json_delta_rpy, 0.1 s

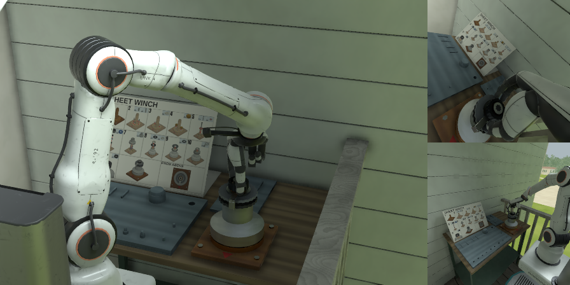R 530 -207 204, 2 -1 -100, 93 38 1, 67, tips 22 22 176, 34 110 178, 9 110 178, -14 57 94, -30 56 84. Base. Camera -803 -580 952, 86 29 -42, 32 -95 1

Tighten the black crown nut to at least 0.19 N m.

{"arm": {"position": {"x": -0.3, "y": 0.0, "z": -0.3}, "rotation": {"roll": 0.0, "pitch": -0.1, "yaw": 10.6}, "grip": 0.48, "thumb": {"thumb_x": 0.1, "thumb_y": 2.3, "thumb_z": 0.0}, "index": {"index_x": 0.0, "index_y": -1.2, "index_z": 0.0}, "middle": {"middle_x": 0.0, "middle_y": -1.7, "middle_z": 0.0}}}
